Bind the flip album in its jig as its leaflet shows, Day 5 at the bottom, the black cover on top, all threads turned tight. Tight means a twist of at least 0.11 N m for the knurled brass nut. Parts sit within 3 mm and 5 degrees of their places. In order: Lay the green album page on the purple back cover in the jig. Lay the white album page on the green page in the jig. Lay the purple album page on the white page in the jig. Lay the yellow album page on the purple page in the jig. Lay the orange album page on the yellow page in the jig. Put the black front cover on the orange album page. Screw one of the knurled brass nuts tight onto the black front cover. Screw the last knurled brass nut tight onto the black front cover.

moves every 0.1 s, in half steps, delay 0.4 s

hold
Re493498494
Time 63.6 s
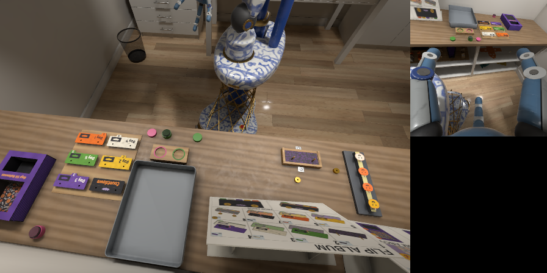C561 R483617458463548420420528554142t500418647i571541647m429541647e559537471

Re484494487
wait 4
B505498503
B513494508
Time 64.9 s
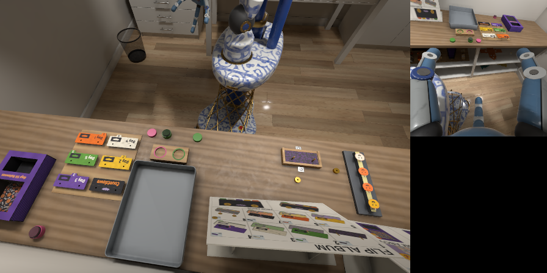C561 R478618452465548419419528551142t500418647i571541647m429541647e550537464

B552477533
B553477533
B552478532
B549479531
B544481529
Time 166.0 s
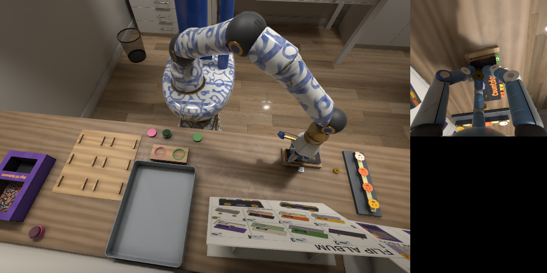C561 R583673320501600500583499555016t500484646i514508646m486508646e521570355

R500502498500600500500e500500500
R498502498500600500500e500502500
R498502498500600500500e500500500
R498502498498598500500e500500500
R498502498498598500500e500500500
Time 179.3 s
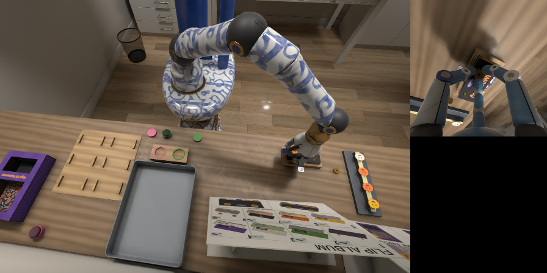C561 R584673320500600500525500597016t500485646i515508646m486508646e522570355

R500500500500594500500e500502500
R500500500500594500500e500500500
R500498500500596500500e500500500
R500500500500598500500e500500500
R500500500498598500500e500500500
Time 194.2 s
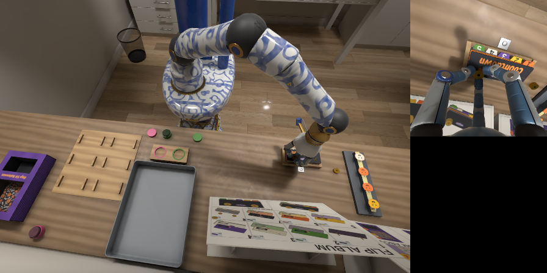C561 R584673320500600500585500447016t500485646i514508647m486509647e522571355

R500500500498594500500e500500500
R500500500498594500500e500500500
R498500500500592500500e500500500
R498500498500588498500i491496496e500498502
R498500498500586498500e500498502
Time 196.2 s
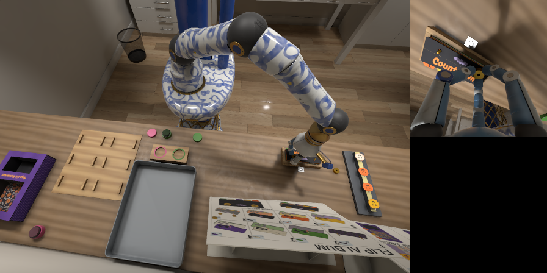C561 R584673320500600500401500514016t500484646i514508647m485508647e523571356

hold
Rt500506498i492495496
hold
hold
Rt500504498i495497497m505497497
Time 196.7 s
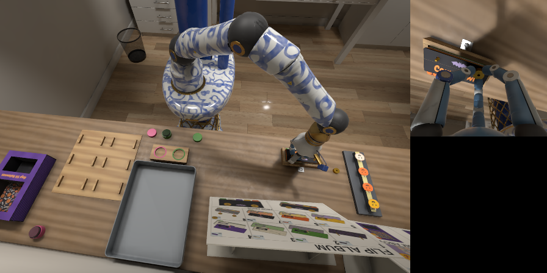C561 R584673320500600500404500528016t500485646i514508647m485508647e523571356

R500498500t500501500i499500500m501499500
Rt500499500i501501500m499500500
Rt500498500i501501500m499501500
Rt500498500i502501500m498501500
Rt500497500i502501500m498501500
Rt500495500i504502500m496502500
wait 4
Re505496508
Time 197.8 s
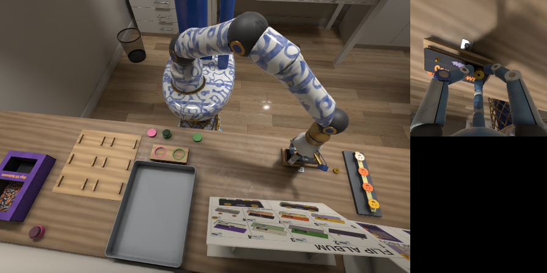C561 R584673320500600500404500528026t500479647i518510647m481511647e523571356

R500498500
hold
hold
hold
hold
R500500502500496500500
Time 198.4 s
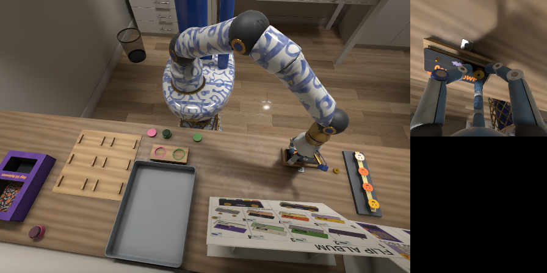C561 R584673320500600500404500528030t500477647i520511647m480512647e523570357

R500500500500490500500
R500500500500484500500
R498500500500478500500e500498504
R498498500500474500500
R500498500500468500500
R500500500500462500500e500500502
R500500500500456500500
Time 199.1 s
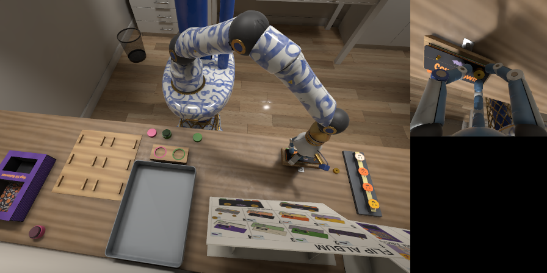C561 R584673320500600500402500520030t500477647i520511647m480512647e523570357

R500498500500450500500e500498502
R500500500500446500500
R500500500500442500500e500500500
R498500500502436500500e502500502
R498498500502430500500
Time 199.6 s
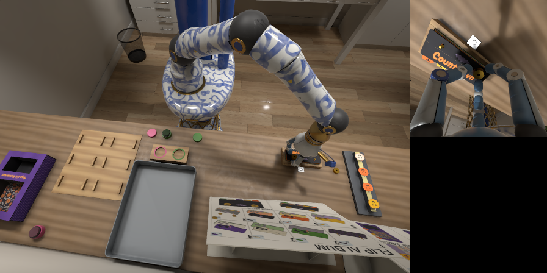C561 R584673320500600500400500491030t500477647i520511647m480512647e523570357

R500500500500428500500e500500500
R500500500500424500500
R500500502500420500500e502500500
R500500500500416500500e502500502
R500500500500414500500e502500502
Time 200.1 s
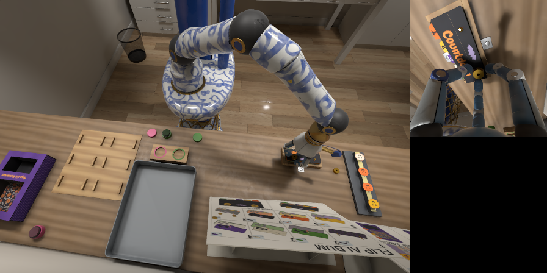C561 R584673320500600500425500434030t500477647i520511647m480512647e523570357

R500498500500410502500e500502500
R500498500500408502500e500500498
R500500500502406500500e500500498
R500500500502404500500e500500500
R498500500500402500500e500502500
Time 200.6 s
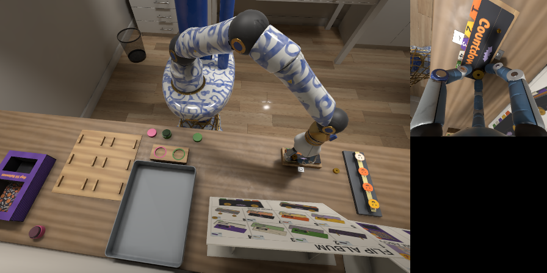C561 R584673320500600500490500401030t500477647i520511647m480512647e523570357

R500498500500402500500e500500500
R500500500500402502500e500502498
R500500500500402502500e500502498
R500500500500400500500e500500500
R498498500502402500500e500500500
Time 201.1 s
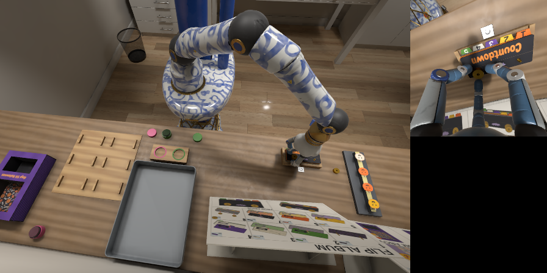C561 R584673320500600500570500428030t500477647i520511647m480512647e523570356

R498500500500404500500e500500500
R500500498500404500500e500500500
R500498500500404502500e500500500
R500500500500408502500e500502498
R500500500500410500500e500500500
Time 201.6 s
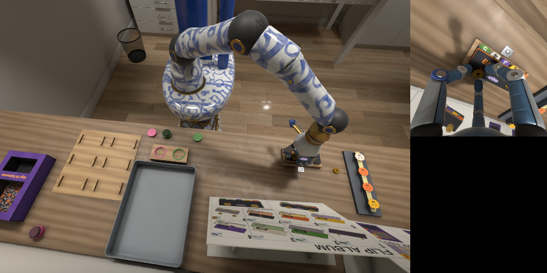C561 R584673320500600500600500509030t500477647i520511647m480512647e523570356

R500500500500412500500e500500500
R500498500500416500500e500500500
R500500500500420500500e500500500
R500498500500422500500e500500500
R500498502500426500500e500498500
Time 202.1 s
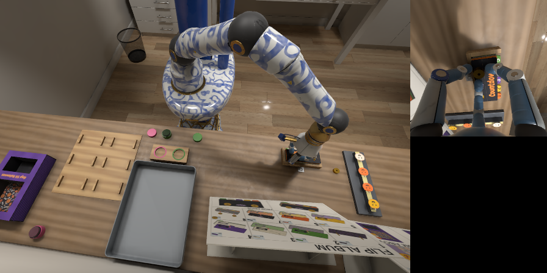C561 R584673320500600500566500575030t500477647i520511647m480512647e523570356

R500500500500432500500
R498500500500436500500e500500498
R498500500500440502500
R500498502500444500500e502498504
R500500500500450500500
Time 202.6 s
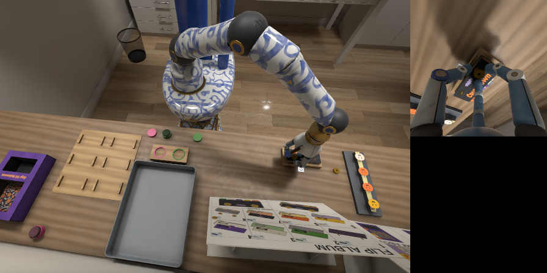C561 R584673320500600500493500600030t500477647i520511647m480512647e522570355

R500500500500456500500e502500502
R500500498500462500500
R500498500500468500500
R498498500500474500500e502500502
R500500500500478500500
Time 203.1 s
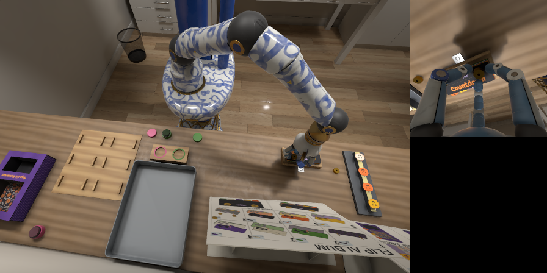C561 R584673320500600500445500584030t500477647i520511647m480512647e522570356

R500500500500484500500
R500500500500492500500
R500500500500496500500
hold
hold
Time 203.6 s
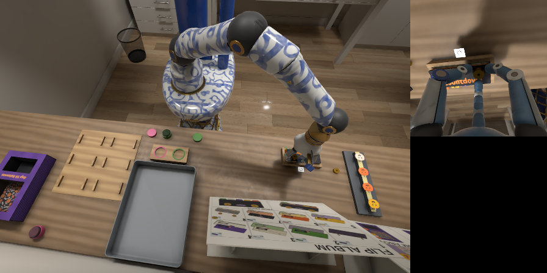C561 R584673320500600500426500567030t500477647i520511647m480512647e522571356

R498498500t500502500i498499500m502499500
Rt500506500i495497500m505497500
Ri495497500
Rt500506500i494497500m505497500
Rt500506500i494497500m505497500
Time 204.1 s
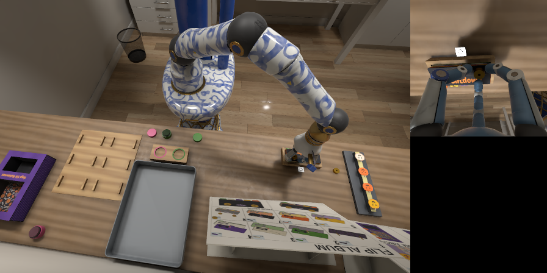C561 R584673320500600500424500565029t500478647i520511647m480511647e522571355

Rt500501499i498499499m502499499
Rt500504498i494497497m506497497
Rt500507496i490494494m510495494
Ri491495495
R500498500
Rm508495496
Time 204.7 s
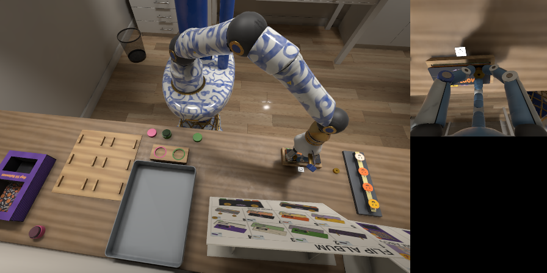C561 R584673320500600500424500565017t500484647i514508647m485508647e522571355

hold
hold
R500500500
Re495504490
hold
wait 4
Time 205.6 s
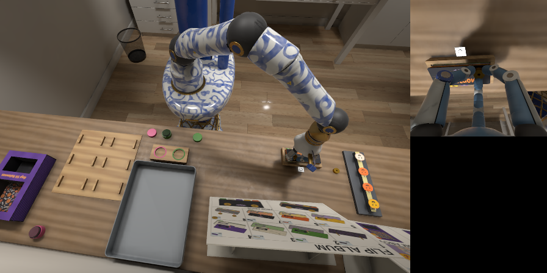C561 R584673320500600500424500565016t500484647i514508647m485508647e521571354

hold
R498498500
hold
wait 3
R500498500500504500500
R500500500500510500500
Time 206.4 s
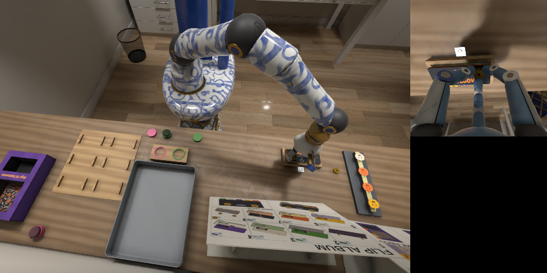C561 R584673320500600500424500565016t500484647i514508647m485508647e521571354

R500500500500516500500
R498498500500520500500e498500496
R498498500500526500500
R498500500500532500500
R500500502500538500500e500500500
R500498500500544500500
R500498498500550500500e498502498
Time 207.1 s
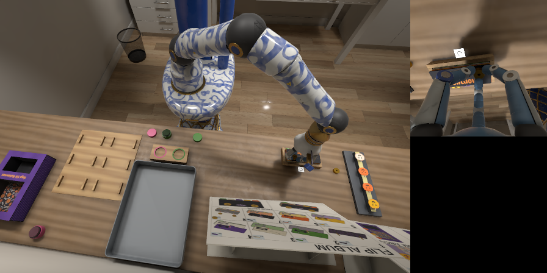C561 R584673320500600500432500574016t500484647i514508647m485508647e521571354

R500498500500554500500
R498500500500558500500e498500498
R500500500500564500500
R500500500500568500500e500500498
R500498500498572500500e498500498
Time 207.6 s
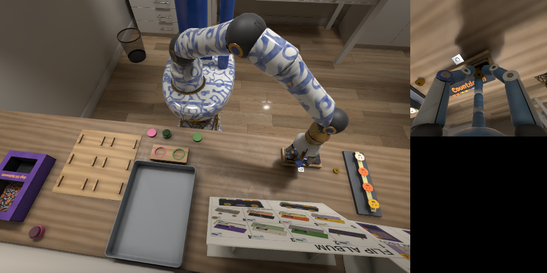C561 R584673320500600500466500594016t500484647i514508647m486508647e521571354

R498498500498576500500
R500498500500580500500e500500502
R500498500500584498500e498500498
R500500500500588498500e498500498
R500500500500590500500e500500500
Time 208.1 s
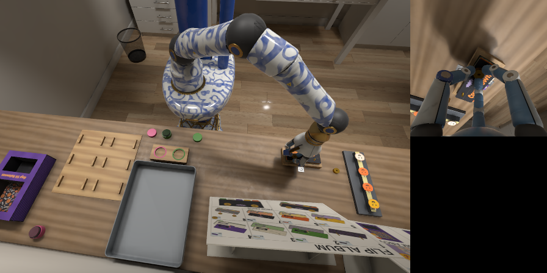C561 R584673320500600500519500598016t500484647i514508647m486508647e521571354

R500498500500592500500e502502500
R500500500500594500500e500500500
R500500500500596500500e500500500
R500498500500598500500e500500500
R500498500500598500500e498500502
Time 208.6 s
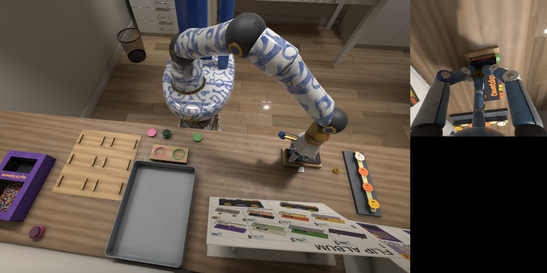C561 R584673320500600500582500558016t500484647i514507647m486508647e521571355

R500498500498598500500e498498502
R500500500498600500500e500500500
R500500500500600498500e500498500
R498500500500598498500e498498500
R500498500498598500500e500498502
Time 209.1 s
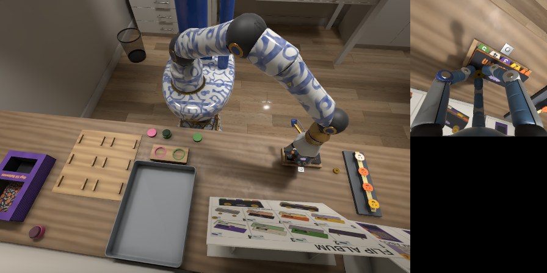C561 R584673320500600500597500475016t500484647i514507647m486508647e522571355

R500498500498596500500e500500502
R500498498500594498500e500500500
R498500498500594498500e500500500
R498500500500592500500e500500500
R500500500500588500500e500500500
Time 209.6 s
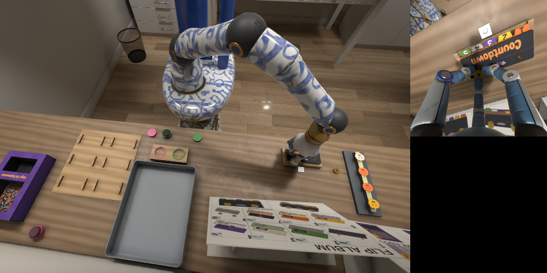C561 R584673320500600500532500405016t500484647i514507647m486508647e522571355

R500498500498584500500e500498500
R500498500498580500500
R500500500500578500500e500500502
R500498500500574498500e498500498
R498498498500570500500e498500498
